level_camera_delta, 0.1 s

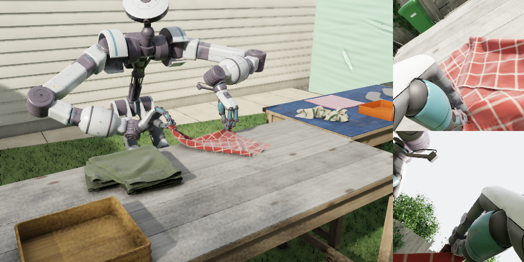R -125 494 1511, 71 17 -68, 24 -97 1, 0, tips 20 51 153, 31 61 154, 6 62 155. L 139 533 1587, 1 100 -1, -63 1 78, 0, tips 21 -48 154, 29 -64 155, 7 -61 155. Base. Camera 1383, -1 33 94, 100 2 0

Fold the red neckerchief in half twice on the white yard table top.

R500501500500500500500t505531486i497480491m501490495 L499479503498502499500t504467486i499521490m500511493 B500500500
